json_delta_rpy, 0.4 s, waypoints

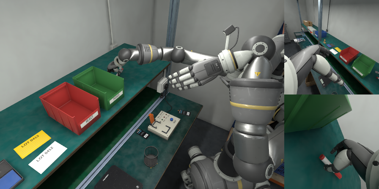R 728 -471 381, -15 -26 -95, 88 -48 0, 26, tips 13 13 104, 13 66 105, 5 37 63, -9 34 55, -18 33 50. L 531 65 704, 33 -69 -65, -90 -43 0, 81, tips 13 10 103, 18 -89 104, 3 -89 105, -11 -90 102, -24 -88 86. Camera 751 501 1006, -16 -76 -64, -98 20 1

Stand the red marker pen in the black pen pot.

{"right": {"position": {"x": -1.4, "y": -0.8, "z": -24.5}, "grip": 0.31, "thumb": {"thumb_x": 0.1, "thumb_y": 0.0, "thumb_z": -0.1}, "index": {"index_x": 0.0, "index_y": 0.1, "index_z": 0.0}, "middle": {"middle_x": 0.0, "middle_y": -0.2, "middle_z": -0.6}, "ring": {"ring_x": -0.1, "ring_y": 0.2, "ring_z": 0.4}, "little": {"little_x": 0.2, "little_y": 0.0, "little_z": -0.1}}, "left": {"position": {"x": -0.2, "y": -0.1, "z": 0.2}}}
